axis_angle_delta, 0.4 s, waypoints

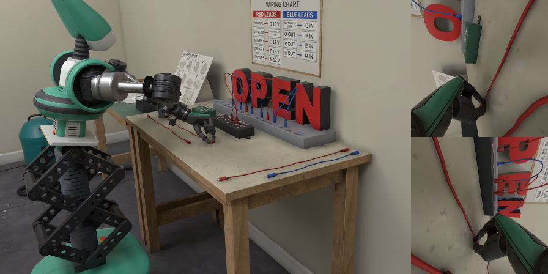R 491 -294 12, 4 -72 -70, 100 1 5, 0, tips 13 36 124, 16 58 125, 7 45 62, -10 42 56, -22 42 51. L 488 195 13, 3 70 -71, -100 0 -5, 0, tips 14 -37 124, 16 -58 126, 6 -45 63, -10 -42 56, -22 -41 51. Base. Camera -259 -1800 578, 41 86 -31, 89 -45 -6

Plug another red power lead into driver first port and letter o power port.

right position: 0.0 -0.1 -0.2; rotation: 0.31 0.95 -0.06 0.3; gripper: 0.0; thumb: 0.3 1.3 -0.4; index: 0.3 -1.4 -0.6; middle: 0.0 0.0 0.0; ring: 0.0 -0.1 0.1; little: 0.1 -0.1 0.1
left position: -0.1 0.1 -0.5; rotation: -1.00 0.05 0.01 11.5; thumb: 0.3 -1.3 -0.5; index: 0.3 1.5 -0.6; middle: 0.0 0.1 0.1; ring: 0.0 0.0 0.0; little: 0.1 0.1 0.1
base: 0.0 0.0 0.0
